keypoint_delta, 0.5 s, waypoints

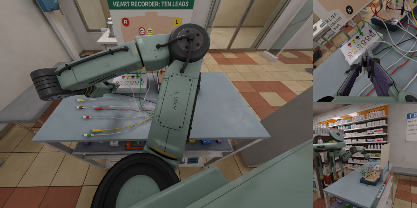R -210 334 398, 26 63 73, 74 36 -57, 10. Base. Camera 1344, 0 76 64, 100 0 0

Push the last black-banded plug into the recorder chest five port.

R549536549510411537503394559 B500500500
